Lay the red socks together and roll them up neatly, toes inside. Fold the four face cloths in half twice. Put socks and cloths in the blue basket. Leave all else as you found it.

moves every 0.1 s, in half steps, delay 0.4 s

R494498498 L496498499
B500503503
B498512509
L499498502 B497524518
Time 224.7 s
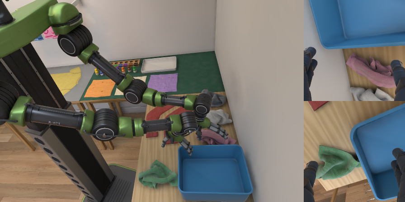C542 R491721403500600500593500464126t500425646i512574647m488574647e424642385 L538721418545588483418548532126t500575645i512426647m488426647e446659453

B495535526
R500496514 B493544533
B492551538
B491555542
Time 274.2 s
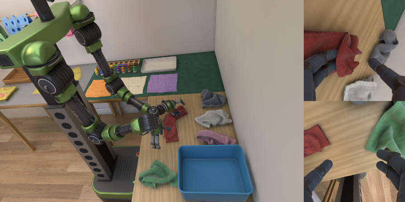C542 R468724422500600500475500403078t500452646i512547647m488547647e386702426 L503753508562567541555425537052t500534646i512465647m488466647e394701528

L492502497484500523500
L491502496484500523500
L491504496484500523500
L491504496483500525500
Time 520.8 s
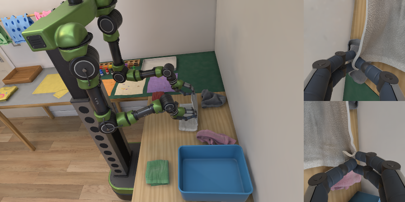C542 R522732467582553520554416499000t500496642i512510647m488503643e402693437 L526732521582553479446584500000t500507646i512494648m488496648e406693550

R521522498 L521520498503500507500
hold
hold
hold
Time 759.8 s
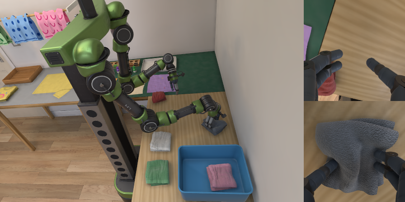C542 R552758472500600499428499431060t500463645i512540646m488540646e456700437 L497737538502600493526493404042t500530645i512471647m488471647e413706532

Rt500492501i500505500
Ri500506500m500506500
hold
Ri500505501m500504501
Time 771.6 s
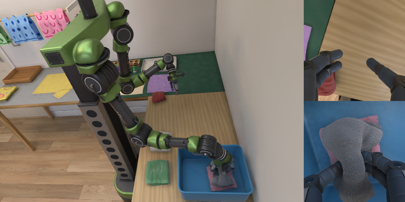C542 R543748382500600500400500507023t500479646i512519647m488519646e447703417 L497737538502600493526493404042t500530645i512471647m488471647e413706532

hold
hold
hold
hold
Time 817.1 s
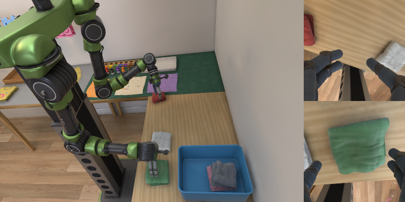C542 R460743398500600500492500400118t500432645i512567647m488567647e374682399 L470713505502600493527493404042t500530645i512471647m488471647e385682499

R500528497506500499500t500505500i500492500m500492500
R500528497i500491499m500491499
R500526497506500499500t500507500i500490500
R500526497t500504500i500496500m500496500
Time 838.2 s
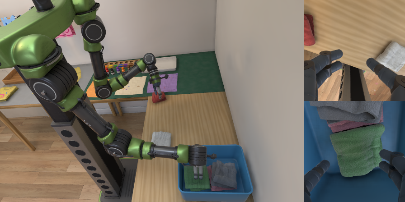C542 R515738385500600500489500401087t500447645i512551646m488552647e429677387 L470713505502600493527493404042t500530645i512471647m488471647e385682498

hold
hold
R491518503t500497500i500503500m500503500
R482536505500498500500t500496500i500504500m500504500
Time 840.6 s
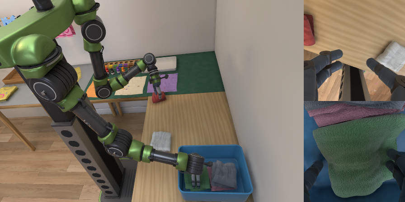C542 R511758386500600500492500400112t500435645i512564647m488564647e429677386 L470713505502600493527493404042t500530645i512471647m488471647e385682498

R498500503t500504501m500498501
R498498506498500499500t500503500m500498500
R499496509496500499500t500502500
R499496509494500501500t500505501i500496501m500495501
R500496507493500500500t500503500i500495500m500496500
R498496506493500500500t500504500i500495500m500496500
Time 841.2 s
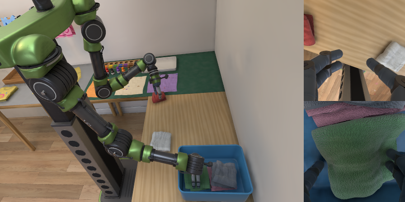C542 R511758386500600500492500400108t500437646i512562647m488563647e429677386 L470713505502600493527493404042t500530645i512471647m488471647e385682498

R498496506494500501500i500496499m500497499
R498496506t500503500i500496500m500497500
Rt500503500m500496500
R498498506t500502500i500497500m500498500
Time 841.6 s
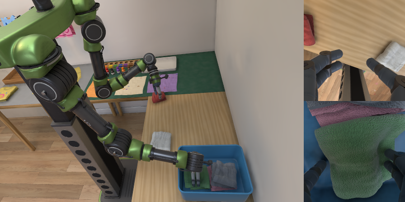C542 R511758387500600497492497400101t500441646i512559647m488560647e428677387 L470713505502600493527493404042t500530645i512471647m488471647e385682498

R500498507i500497500
Rt500501500i500499500m500499500
R498500506498500499500t500505500i500496500m500496500
R498500506t500504500i500495500
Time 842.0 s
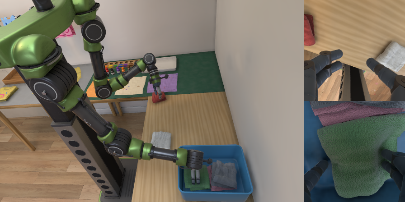C542 R511757388499600494492494401093t500444646i512554647m488556647e428677388 L470713505502600493527493404042t500530645i512471647m488471647e385682498

R498500506t500504500m500495500
R499498504t500503500m500495500
Ri500497500m500498500
R499498502i500499500m500498500
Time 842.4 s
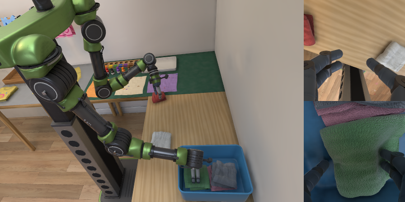C542 R511757389499600494492494401089t500447646i512552646m488554647e428677389 L470713505502600493527493404042t500530645i512471647m488471647e385682498

Rt500502500i500497500m500498500
Rt500500499i500501500m500499500
Ri500501500m500499500
Rt500496500i500504500m500503500
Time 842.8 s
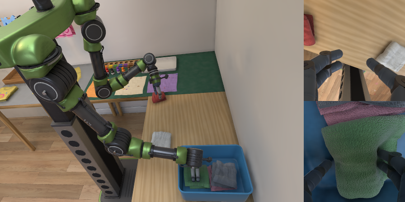C542 R511757390500600493492493401080t500451646i512547646m488549647e428677389 L470713505502600493527493404042t500530645i512471647m488471647e385682498

R499498502
R499498504
R499498504503500500500m500501500
Ri500501500
R497492500
R497480500503500500500t500499500i500501500m500501500
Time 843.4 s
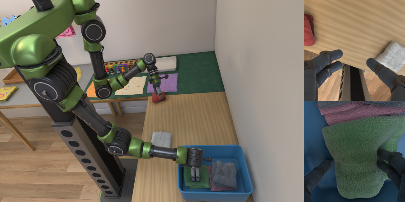C542 R511757390500600493492493401084t500449646i512550646m488550647e428677389 L470713505502600493527493404042t500530645i512471647m488471647e385682498

R498466499
R498456499504500501500t500498500i500502500m500502500
R500448497
R500446497503502500500t500498500i500502500m500502500
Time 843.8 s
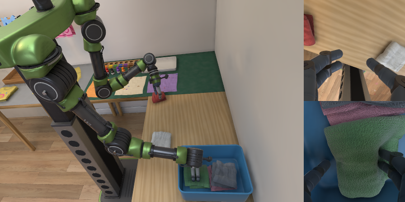C542 R511757391500600495492495400085t500448646i512550646m488551647e428677389 L470713505502600493527493404042t500530645i512471647m488471647e385682498

R500440497503504500500i500502500
R501436498503504500500t500498500i500502500m500502500
R504430498503504500500i500502500
R507426497503504500500t500498500i500502500m500503500
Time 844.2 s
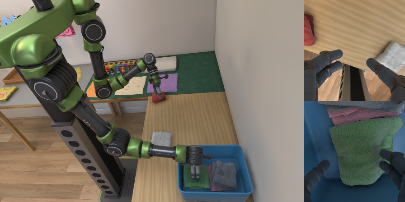C542 R512749391500600497492497400088t500447646i512552647m488552647e426678389 L470713505502600493527493404042t500530645i512471647m488471647e385682498

R509420497503504500500i500502500m500502500
R509420497504504501500
R507440497
R501468498
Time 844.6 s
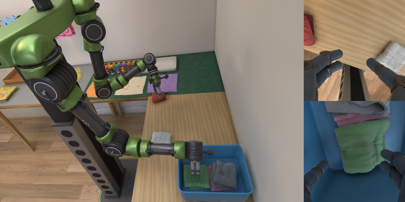C542 R512738390501600498489499401092t500445646i512554647m488554647e425678389 L470713505502600493527493404042t500530645i512471647m488471647e385682498

hold
hold
hold
R489494526497500500500t500502500i500498500m500498500
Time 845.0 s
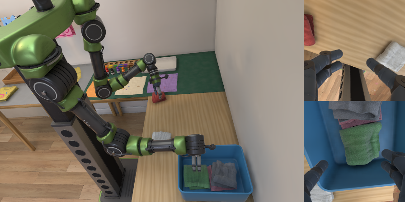C542 R514726390500600500487501401094t500444646i512555647m488555647e427678388 L470713505502600493527493404042t500530645i512471647m488471647e385682498

R478490553t500503500i500497500
R470488572496500499500i500497500m500498500
R463488577
R462490576497500500500t500506500i500495500m500495500
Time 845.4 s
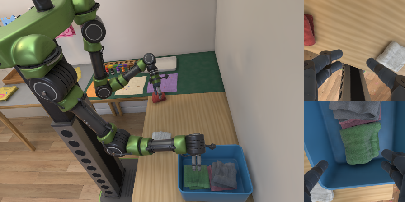C542 R514725390500600501487501401094t500444646i512555647m488555647e427677388 L470713505502600493527493404042t500530645i512471647m488471647e385682498

R462494576497500500500t500504500i500495500m500496500
R460496575497500500500t500504500m500496500
R459496574497500500500m500499500
R457498572497500500500t500506500i500495500m500496500
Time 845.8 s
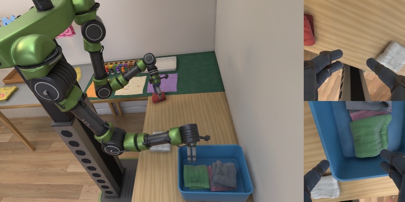C542 R509723402500600498487498401089t500447646i512552647m488553647e422679392 L470713505502600493527493404042t500530645i512471647m488471647e385682498

R456498574497500500500t500504500m500495500
R450504575494500501500t500504500
R448508578494498501500t500504500i500496500m500495500
R441518581492498501500t500500499i500499500m500500499
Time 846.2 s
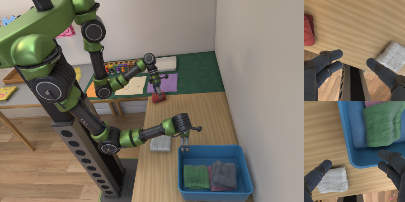C542 R502723415500600496487496401080t500451646i512548647m488549647e416681395 L470713505502600493527493404042t500530645i512471647m488471647e385682499

R439526584493498500500t500504500i500496500m500497500
R432536587492496501500m500497500
R431542586492496501500t500503500i500498500m500498500
R430546583492496501500t500506500i500495500m500495500
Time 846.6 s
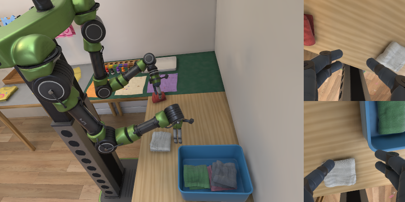C542 R494724428499600492488492401070t500457646i512543647m488544647e410682397 L470713505502600493527493404042t500530645i512471647m488471647e385682499

R434550578493498500500i500495500m500495500
R438550571493498500500i500495500m500495500
R443550560493498500500t500504500i500495500m500495500
R454548548492496501500i500496500m500495500
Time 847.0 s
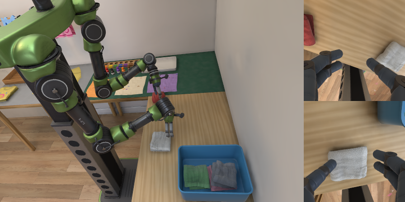C542 R483730443499599486490486402065t500459646i512540647m488542647e404683398 L470713505502600493527493404042t500530645i512471647m488471647e385682499

R463544535t500503500i500496500m500495500
R473540525496498502500t500503500m500498500
R480536515t500507498i500495499m500496499
R484534509t500502500i500498500m500498500
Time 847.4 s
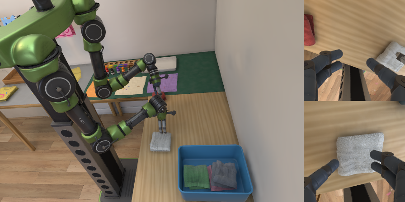C542 R472739455499598481491481402053t500465646i512535647m488536647e401683399 L470713505502600493527493404042t500530645i512471647m488471647e385682499

R487532505i500500501m500500501
R489532502t500497501i500501501m500499501
R492530501m500499500
R494520501t500499500
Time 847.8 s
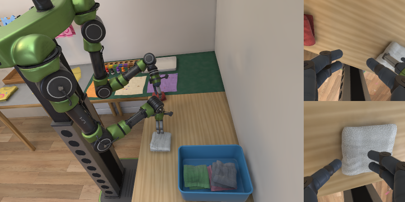C542 R468746459498598478492478403044t500470645i512530646m488532646e401683400 L470713505502600493527493404042t500530645i512471647m488471647e385682499

hold
hold
hold
hold
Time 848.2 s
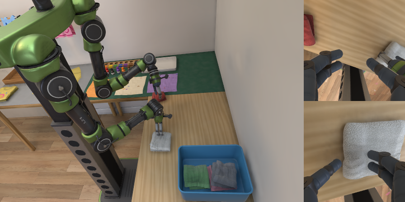C542 R466752460498598478492478403046t500468646i512531647m488531647e401683400 L470713505502600493527493404042t500530645i512471647m488471647e385682499

hold
hold
R498498496
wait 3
R498512499
R498522499
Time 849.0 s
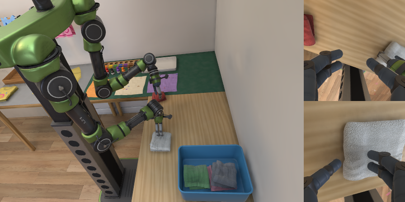C542 R466752460498598478492478403046t500468646i512531647m488530647e401683400 L470713505502600493527493404042t500530645i512471647m488471647e385682499

R499528502
R499526502
R499520502
R497514500i500499500
R497508500498500499500t500504499i500496499m500497499
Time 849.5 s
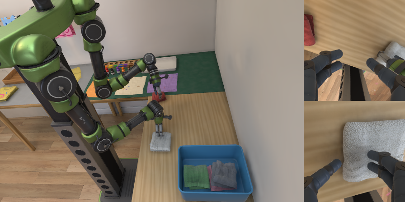C542 R466754460498598478492478403046t500468646i512531647m488530647e401683400 L470713505502600493527493404042t500530645i512471647m488471647e385682499

R497504500496500499500t500503500m500497500
R497500500496500499500m500498500
R499500502496500499500t500505499i500495499m500496499
R499500502493500500500t500501500i500499500m500500501
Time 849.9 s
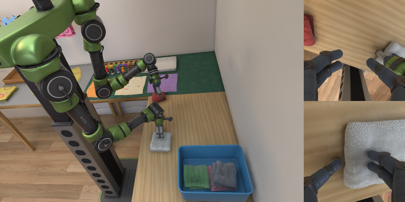C542 R466758460498598478492478403045t500468646i512531647m488530647e402683401 L470713505502600493527493404042t500530645i512471647m488471647e385682499

R499500502493500500500t500504500i500497500m500497500
R499498502493500500500t500502501
R497498500493500500500t500501500i500498500m500498500
R497500500492500501500t500506498i500495499m500495499
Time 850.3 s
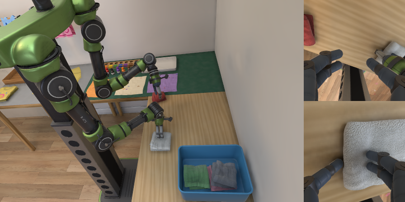C542 R466759460498597476492476403039t500472645i512528646m488528646e402683401 L470713505502600493527493404042t500530645i512471647m488471647e385682499

R499500502490500500500t500510497i500491498m500491498
R499500502490500500500t500510497
R499498502490500500500t500507498i500493498m500493498
R499500502489500502500t500505499i500494499m500494499
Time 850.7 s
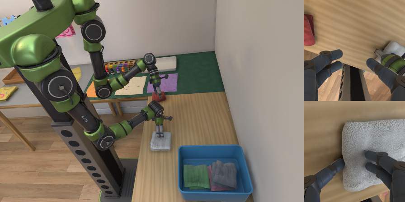C542 R467759461498596471492471405035t500475645i512526646m488527646e404683403 L470713505502600493527493404042t500530645i512471647m488471647e385682499

R499500502487500501500
R498500503484500501500t500503500i500495500m500496500
R498498503486500500500t500503500m500496500
R499498502490500500500t500503500i500496500m500496500
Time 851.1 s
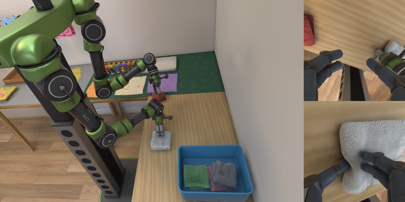C542 R467759461497594465492465407017t500485642i512519645m488519645e405682405 L470713505502600493527493404042t500530645i512471647m488471647e385682499

Rt500504499i500495499m500495499
Rt500504499i500495499m500495499
Rt500504499i500495499m500495499
Rt500504499
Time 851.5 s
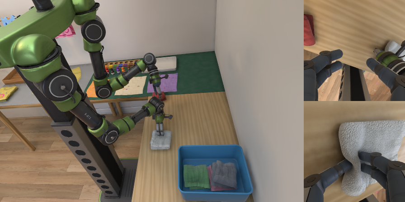C542 R467759461497590457493457410011t500488642i512516645m488516645e408681409 L470713505502600493527493404042t500530645i512471647m488471647e385682499

Rt500505499i500495499m500495499
Ri500494498
Rm500494498
Rt500505498
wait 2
R498488496504500501500
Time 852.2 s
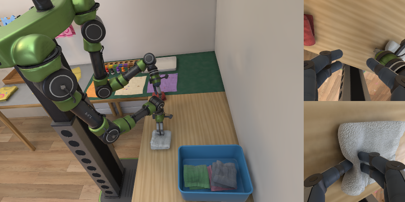C542 R467758461497590456493456411008t500489643i512514646m488514646e409681410 L470713505502600493527493404042t500530645i512471647m488471647e385682499

R497474493508500499500
R497464491511500498500i500494498m500494498
R498458489511500498500
R499456487513500499500
R500452486513500499500
R501450484513504499500t500506498
R503446482513510499500
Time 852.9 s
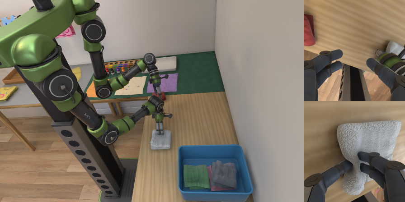C542 R467755461497591459493459409007t500489643i512514645m488513646e407682407 L470713505502600493527493404042t500530645i512471647m488471647e385682499

R505444479514514498500
R507440476514514498500i500494498
R511438474514514498500m500494498
R512436472514514498500
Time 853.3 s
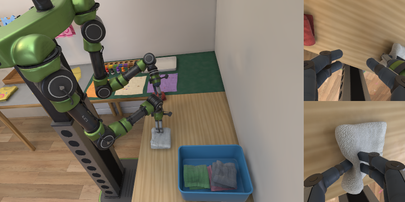C542 R467747459497594467492466406007t500489643i512513645m488513646e403683403 L470713505502600493527493404042t500530645i512471647m488471647e385682499

R514436473514514498500
R514436473512516496500
R517436473508524496500
R521436473506532495500
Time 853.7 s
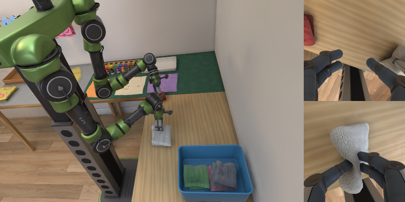C542 R468737455496597475484475405007t500489643i512513645m488513646e400683399 L470713505502600493527493404042t500530645i512471647m488471647e385682499

R525436471505536493500
R529436472503538492500
R532436471503540492500
R538436470503540492500
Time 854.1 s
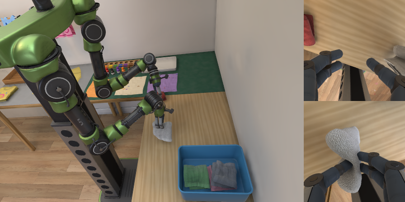C542 R471726451496598483474483405007t500489643i512513645m488513645e398684397 L470713505502600493527493404042t500530645i512471647m488471647e385682499

R541436470503540492500
R544436468503540492500
R546436469503540492500
R546440469503536492500
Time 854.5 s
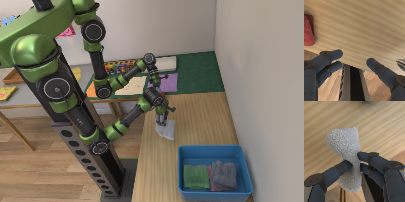C542 R477715446497599487452487413006t500489643i512513645m488513645e399683397 L470713505502600493527493404042t500530645i512471647m488471647e385682499

R532458478502526494500
R515478489
R502492497
hold
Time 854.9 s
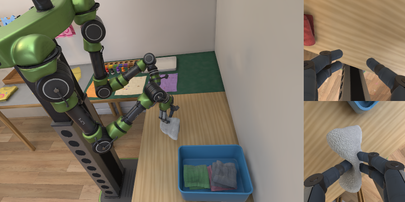C542 R485704441498599490432491427006t500489643i512512645m488513645e403683399 L470713505502600493527493404042t500530645i512471647m488471647e385682499

hold
hold
hold
hold
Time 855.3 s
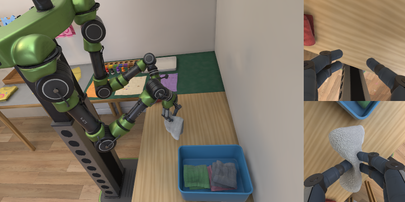C542 R489699438499600491424493435006t500489643i512512645m488513645e407683400 L470713505502600493527493404042t500530645i512471647m488471647e385682499

hold
hold
hold
hold
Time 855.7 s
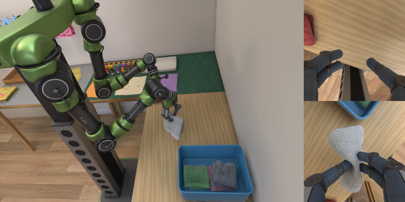C542 R489699438499600491424493435006t500489643i512512645m488513645e407683400 L470713505502600493527493404042t500530645i512471647m488471647e385682499

hold
hold
hold
hold
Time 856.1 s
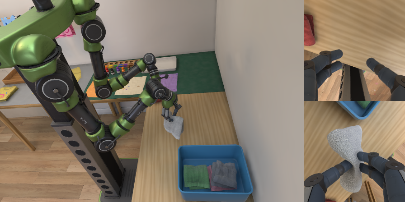C542 R489699438499600491424493435006t500489643i512512645m488513645e407683400 L470713505502600493527493404042t500530645i512471647m488471647e385682499

R498498499
hold
hold
hold
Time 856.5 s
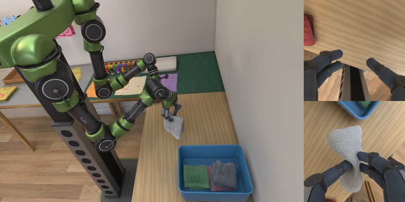C542 R489699438499600491424493435006t500489643i512512645m488513645e407683400 L470713505502600493527493404042t500530645i512471647m488471647e385682499

R518498464498494499500
R536498427498490499500
R549498402497486500500
R551498399499484502500
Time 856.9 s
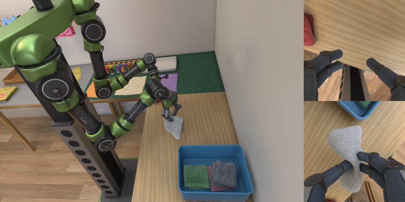C542 R489699438499600491424493435006t500489643i512512645m488513645e407683400 L470713505502600493527493404042t500530645i512471647m488471647e385682499

R547496401498484499500
R545496404498484499500
R540498408498484499500
R535498412498484499500
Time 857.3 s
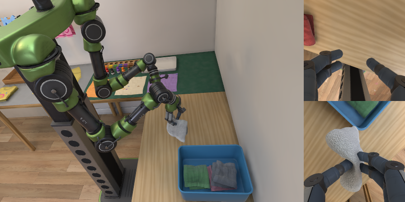C542 R494699429500599490427493432006t500489643i512512645m488512645e409682399 L470713505502600493527493404042t500530645i512471647m488471647e385682499

R529498416498484499500
R526498418497484500500
R522498423497484500500
R515500425497482500500
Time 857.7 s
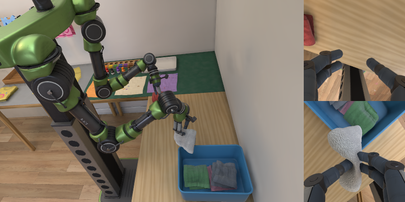C542 R503698412501599489435493425006t500489643i512512645m488512645e414681396 L470713505502600493527493404042t500530645i512471647m488471647e385682498

R510502429497482500500
R506506429494480501500
R503512429494480501500
R503518429494478501500
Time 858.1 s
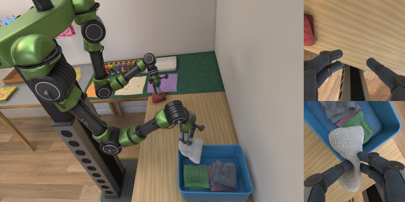C542 R508698397502599489442492419006t500489643i512512645m488512645e419680393 L470713505502600493527493404042t500530645i512471647m488471647e385682498

R501524435493478503500
R500530441493478503500
R499532453493478503500
R499534463495478504500
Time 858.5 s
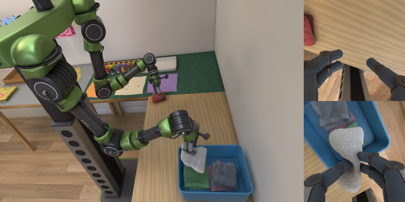C542 R510700385503599487452490413006t500489643i512512645m488512645e423679389 L470713505502600493527493404042t500530645i512471647m488471647e385682498

R498536474495482504500
R497542483492484504500
R498548489492484504500
R499552492491484506500
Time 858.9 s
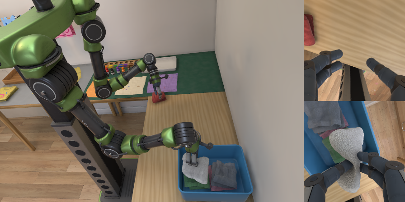C542 R510705374503599484464486408006t500489643i512512645m488512645e424678387 L470713505502600493527493404042t500530645i512471647m488471647e385682498

R497554493491484506500t500506498
R498554496491486506500
R497550498494486505500
R497542498494486505500i500494498
